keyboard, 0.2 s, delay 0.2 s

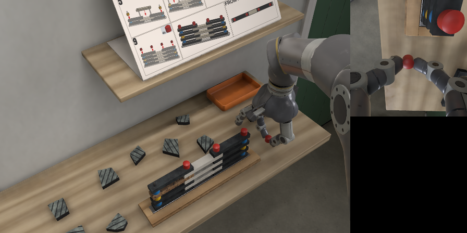R 219 760 648, -1 100 1, -55 -1 84, 12, tips 0 -20 175, 30 94 177, 0 16 178, -30 95 176. Base. Camera 847, -4 72 70, 100 6 0

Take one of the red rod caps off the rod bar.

> d1 f17 x12
